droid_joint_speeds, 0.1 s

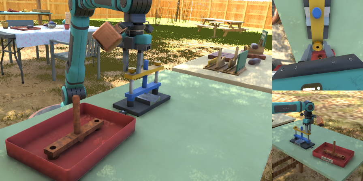R joints 11 15 77 0 89 54, 795 -134 156, -1 0 -100, 91 42 0, 38. Base. Camera 1402 -653 372, -70 63 -35, 65 76 6

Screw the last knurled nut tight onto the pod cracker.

[-0.01, -0.01, 0.01, 0.00, -0.01, -2.08, 0.65, 0.000, 0.000, 0.00]
